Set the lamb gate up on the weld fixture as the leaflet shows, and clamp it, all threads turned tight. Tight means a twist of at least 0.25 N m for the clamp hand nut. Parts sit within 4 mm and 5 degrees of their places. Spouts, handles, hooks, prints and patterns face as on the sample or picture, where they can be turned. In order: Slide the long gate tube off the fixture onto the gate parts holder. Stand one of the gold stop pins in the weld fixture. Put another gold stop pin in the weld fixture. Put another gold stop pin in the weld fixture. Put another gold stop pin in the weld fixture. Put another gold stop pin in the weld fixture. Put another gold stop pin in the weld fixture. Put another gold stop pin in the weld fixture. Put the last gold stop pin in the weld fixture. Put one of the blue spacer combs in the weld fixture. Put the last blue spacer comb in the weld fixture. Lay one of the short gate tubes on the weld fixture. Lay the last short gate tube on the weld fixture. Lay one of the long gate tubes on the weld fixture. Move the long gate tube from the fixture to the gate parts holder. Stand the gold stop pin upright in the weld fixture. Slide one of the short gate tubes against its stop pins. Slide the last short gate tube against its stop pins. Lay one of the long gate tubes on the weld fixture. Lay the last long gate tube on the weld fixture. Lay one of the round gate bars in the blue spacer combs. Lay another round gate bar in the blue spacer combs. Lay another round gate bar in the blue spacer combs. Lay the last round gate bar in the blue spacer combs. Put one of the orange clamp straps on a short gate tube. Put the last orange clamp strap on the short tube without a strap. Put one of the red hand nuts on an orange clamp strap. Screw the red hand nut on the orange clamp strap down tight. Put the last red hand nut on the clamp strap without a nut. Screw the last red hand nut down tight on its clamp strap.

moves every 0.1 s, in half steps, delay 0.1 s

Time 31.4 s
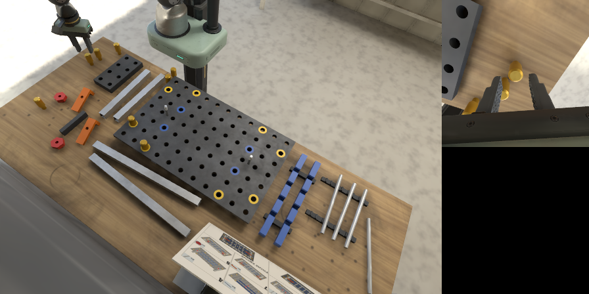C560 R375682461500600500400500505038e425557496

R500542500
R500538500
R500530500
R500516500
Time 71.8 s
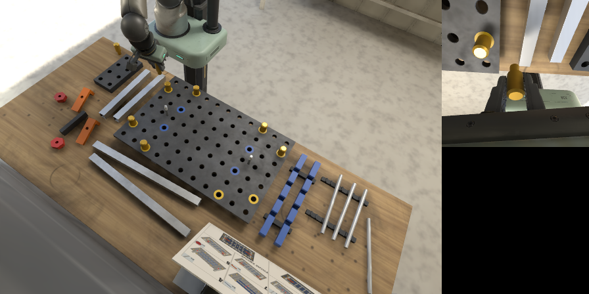C560 R450670430513594532407500538023e445557479

R436484422500508500500
R436486422498508501500
R438484422498508501500
R438484422500508500500
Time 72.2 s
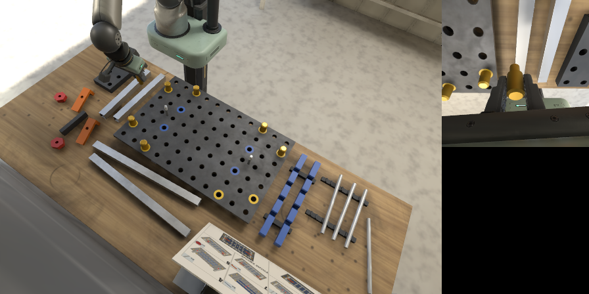C560 R436666412515594531410500544023e439563469

R438484422500508500500
R438484424500508500500
R438484424500508500500
R440488424500508500500
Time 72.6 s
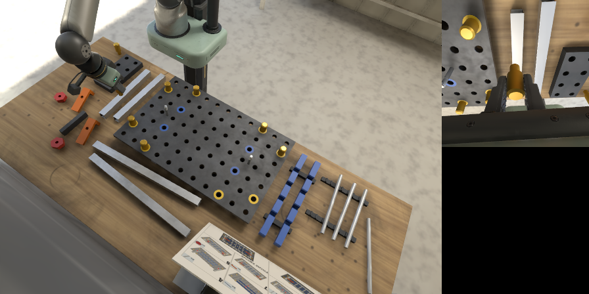C560 R422663395517594530413500549023e432574457

R444496430500508500500
R460512452498506501500
R478528472498504501500
R493520488
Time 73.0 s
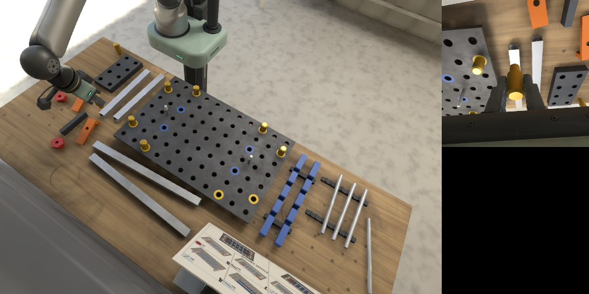C560 R411664382518594529415500553023e427584448

R499506496500502500500
hold
hold
R500500500
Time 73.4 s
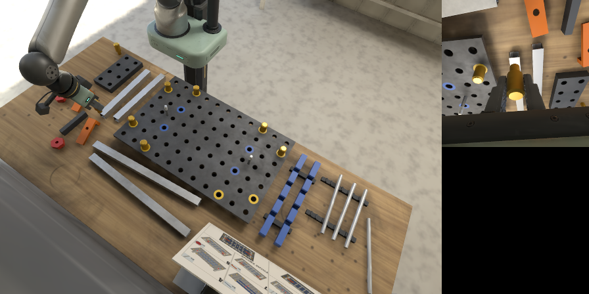C560 R411665381518594529416500554023e427585447

B500504500
B500510500
B500518500
B500526501
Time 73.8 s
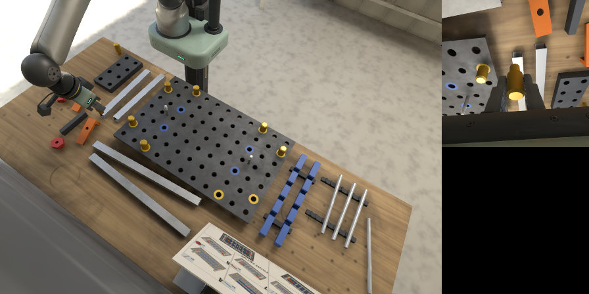C560 R414665379519594529416500554023e430585445

B500532501
B500538500
B500545500
B500551501
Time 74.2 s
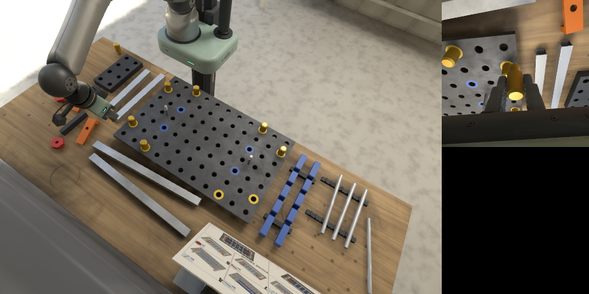C560 R429665370519594529416500554023e444585436

B501555501
B501559501
R498500500 B500563501
B500566501
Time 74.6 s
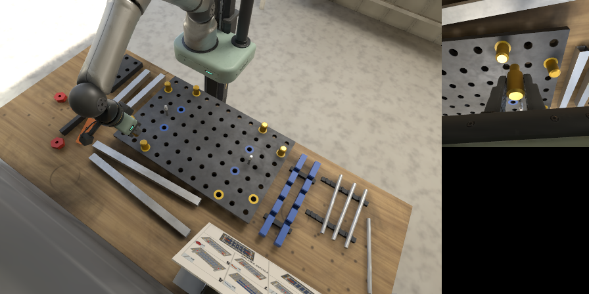C560 R451665356518594529416500554023e466585422

B500568501
B501569501
B501570501
B500570501
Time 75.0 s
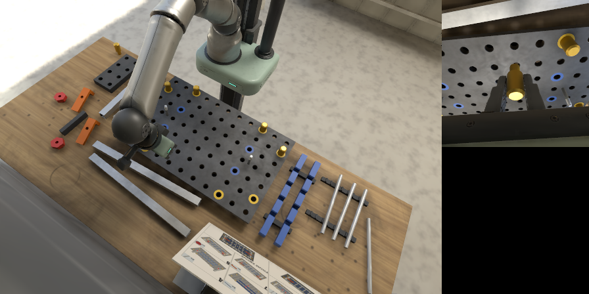C560 R477666339518594529416500554023e493585405

B501569501
B501567501
B501565501
B501562501
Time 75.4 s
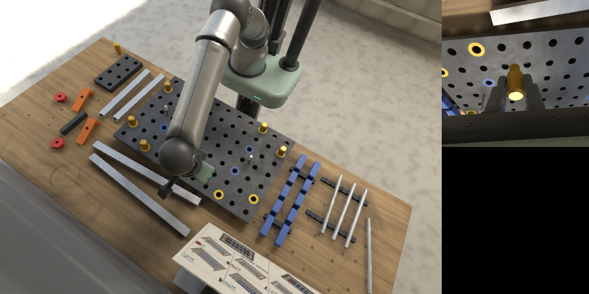C560 R503665323518594529416500554023e518585389

B500558501
B501554501
B501548500
B501543500
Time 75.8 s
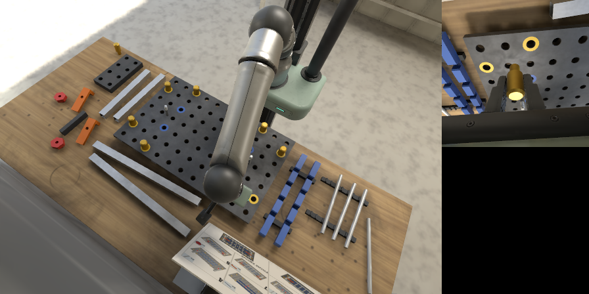C560 R524666309518594529415500553023e539585376

B501537501
B500530501
B500523500
B500516500
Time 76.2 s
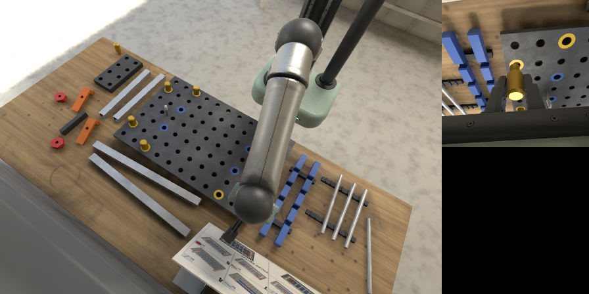C560 R536665302518594529415500553023e551585368

B500508500
hold
hold
hold
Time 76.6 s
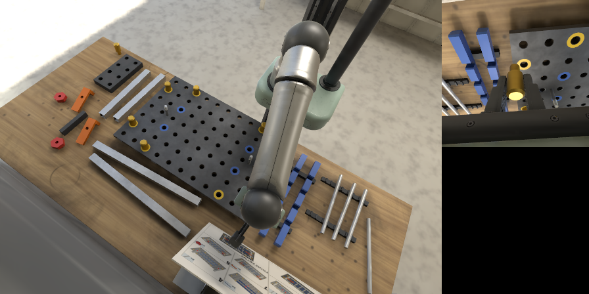C560 R538666301518594529415500553023e552585367

hold
hold
R493484504
R481470512
R459480525
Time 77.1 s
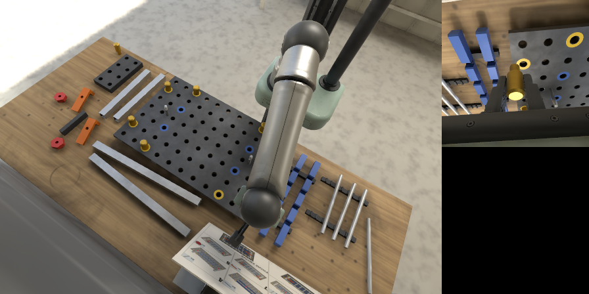C560 R537663302518594529415500553023e552584368

R442500536
R430516543
R426526546
R431542541500502500500
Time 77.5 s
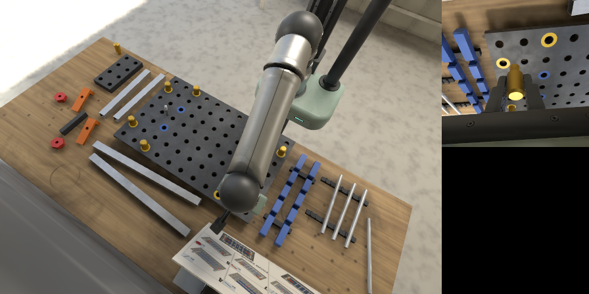C560 R524664310518594529415500553023e546582373

R443554534
R464554522
R483548510
R495528503
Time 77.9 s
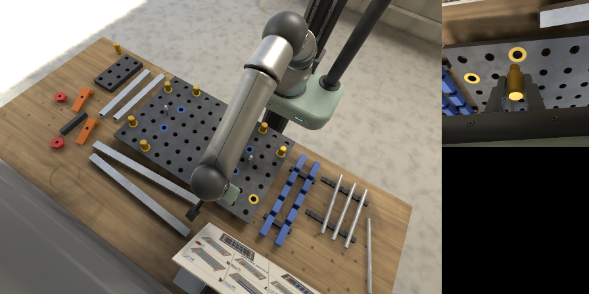C560 R513676316519594529416500554023e541585373

hold
hold
R500498500
hold
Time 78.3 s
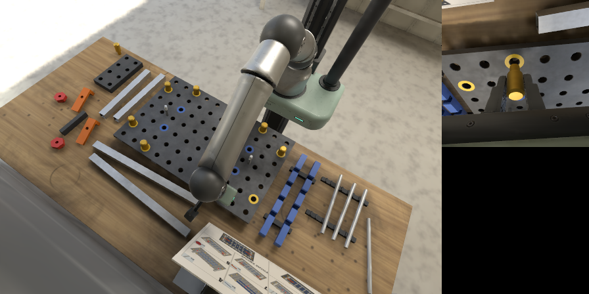C560 R513678317518594529416500554023e541586373

R500504500
R500512500
R500520500
R500522500
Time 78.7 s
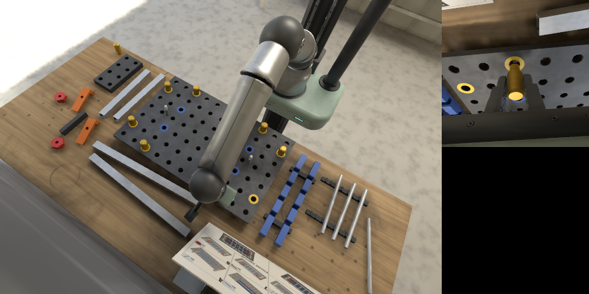C560 R513681317518594529416500554023e540587372

R500522500
R500524500
R500518500
hold
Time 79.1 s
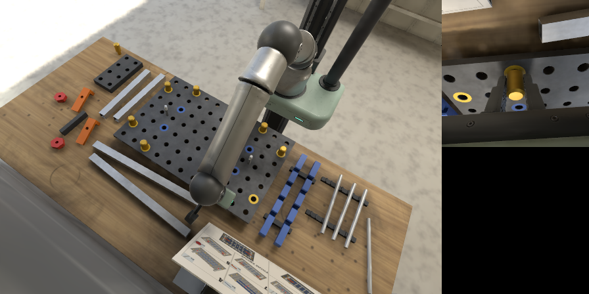C560 R513685317518594529416500554023e540589371

hold
R500500500500500500511
hold
hold
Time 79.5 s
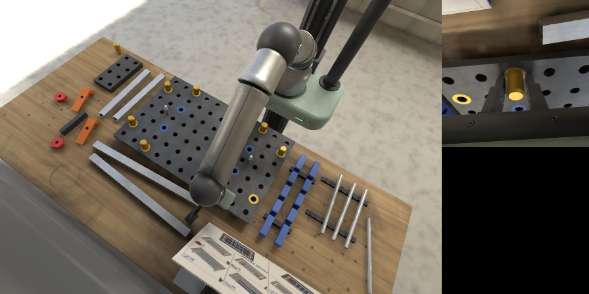C560 R513686316518594529416500554034e540589370

hold
R500494500
R497470495
R494442492
R492422492
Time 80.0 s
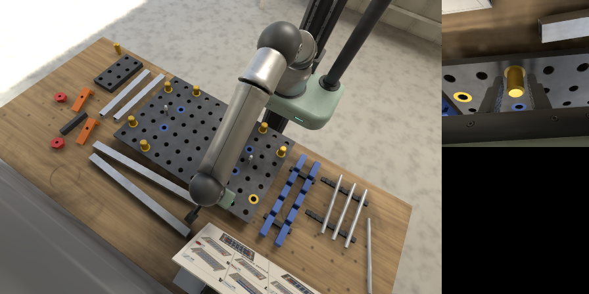C560 R512681316518594529416500554034e540587372

R486418497500502500504
R475438521497504503500
R460464550497504505500
R450484575497506505500
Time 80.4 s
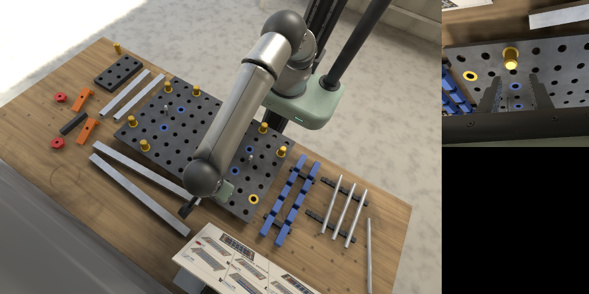C560 R508666318517595527417499555038e541580378

R443498585496508507500
R442504589496508507500
R442504589496506507500
R442504591496506507500
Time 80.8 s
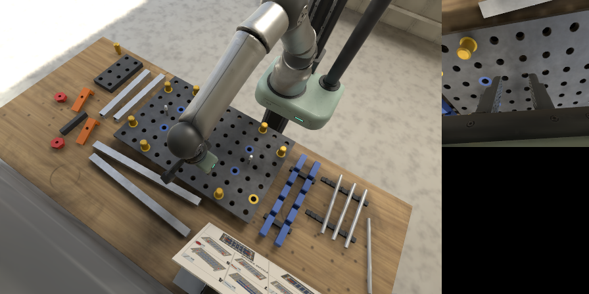C560 R495665337514596523420497560038e540572389

R442502591496508507500
R442502589494508507500
R442502589494508507500
R442502591496508507500
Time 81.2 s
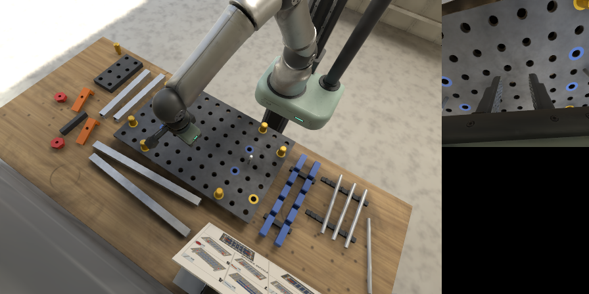C560 R482666357510598519424495565038e538567400

R442504591496508507500
R442504591494508507500
R442502589494506507500
R442502589496506507500
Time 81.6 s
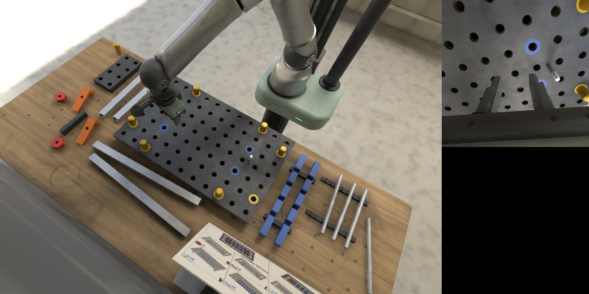C560 R469667378506599514428494569038e536565408

R442502589496508507500
R442502591495508505500
R442502591495508505500
R442502591494508507500
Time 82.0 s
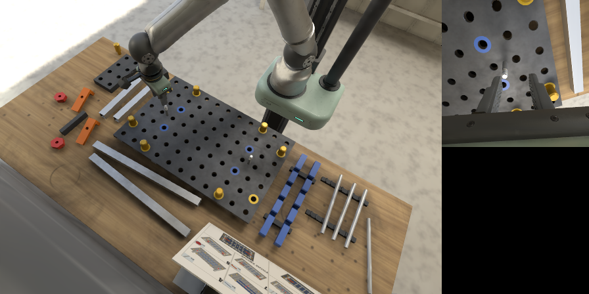C560 R457667398502599510432494573038e531566416

R442502589494508507500
R442504591494508507500
R442504589494508507500
R442502589494508507500
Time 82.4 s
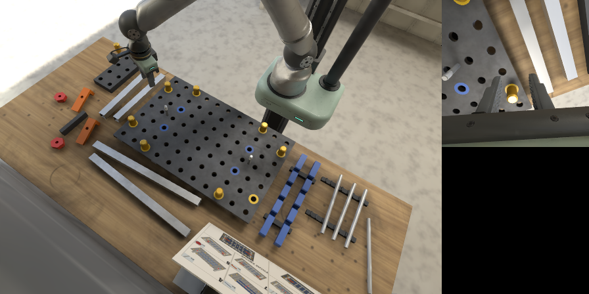C560 R444668418498600506437494578038e525569424

R442502589495508505500
R442502589494508507500
R442502591494508507500
R442502591494506507500
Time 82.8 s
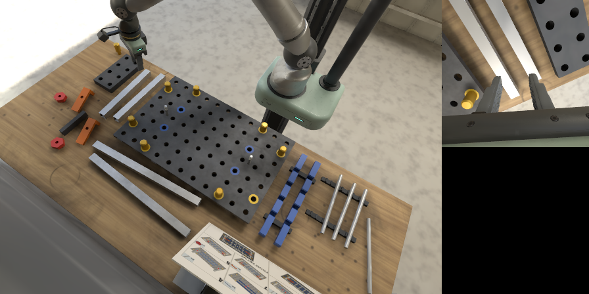C560 R431668438493600502443495582038e517574433

R440504589493506504500
R442504589493508504500
R442504591494508507500
R442502591494508507500
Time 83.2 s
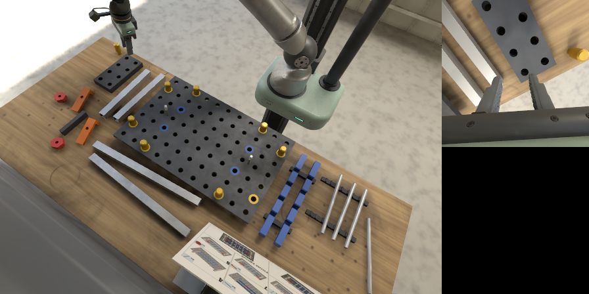C560 R418669458490599497447497585038e508585444

R442504589492508506500
R447510580493508504500
R456518568495506505500
R470534540
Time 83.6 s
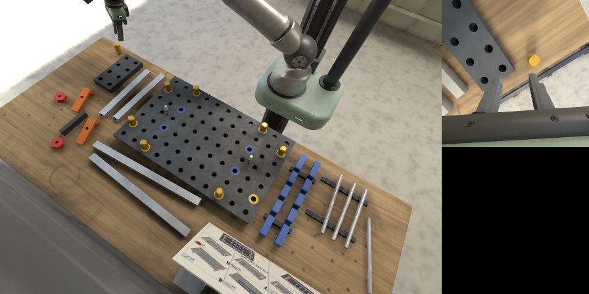C560 R406671477486599492453500588038e499601457

R484544517500502502500
R494530501
hold
hold
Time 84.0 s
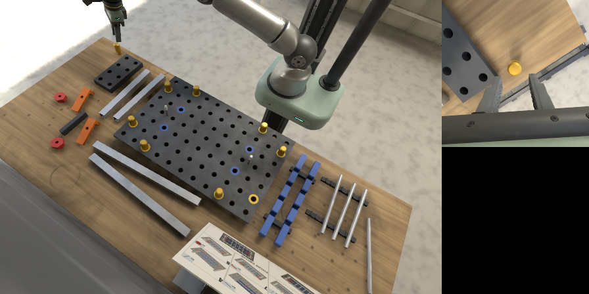C560 R403678481485599492454500589038e497606458

hold
R493518496
R487538493
R488546491
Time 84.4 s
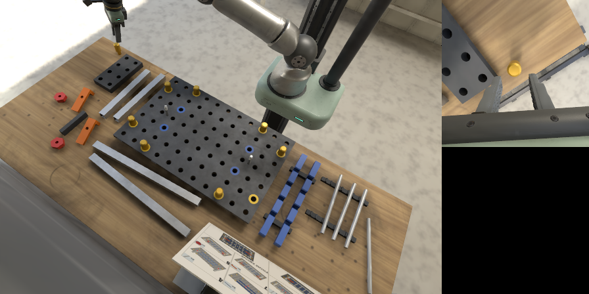C560 R402680480485598492454500589038e496609458

R491542494
R493538496
R495534497
R498518500
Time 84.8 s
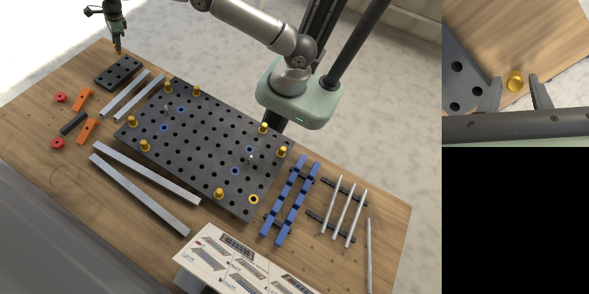C560 R400689479485599492454500589038e494614458

hold
hold
R500498500500500500462
hold
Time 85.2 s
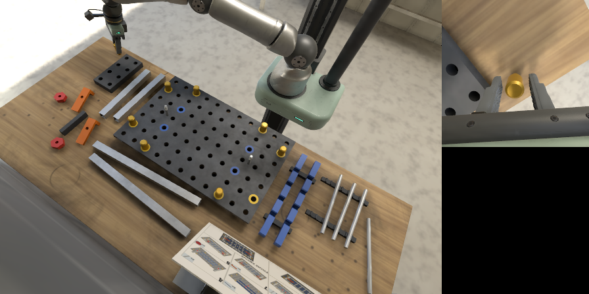C560 R400691479485598492454500589038e494614458

R500500500
hold
R500496500
R500472498
R503446495
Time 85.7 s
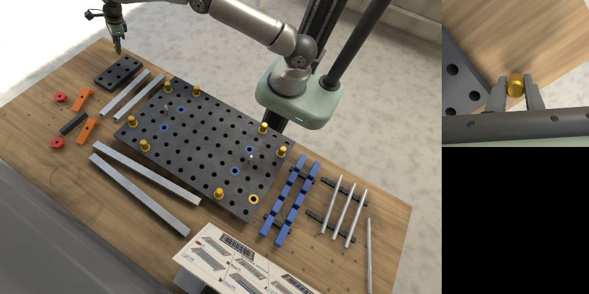C560 R400690479485599492454500589023e494613458

R520442478500496500500
R537454455500492500500
R554472435500490500500
R566488421500490498500
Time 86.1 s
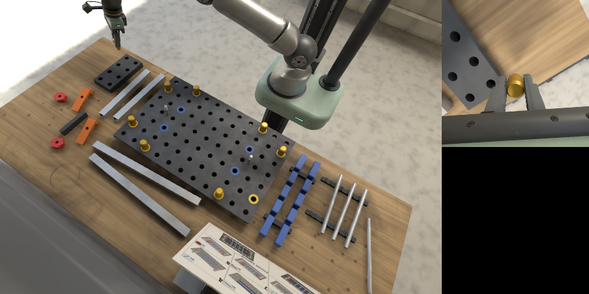C560 R405679472485598492450500587023e501597452

R571496416500490498500
R571496414500488498500
R571496416500488498500
R571498416500488498500
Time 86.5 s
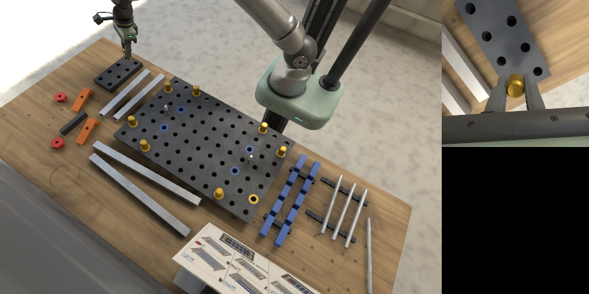C560 R421678453486599491443500582023e511580443

R571496416500488498500
R570496418500490500500
R571496416500490500500
R571496416499488498500
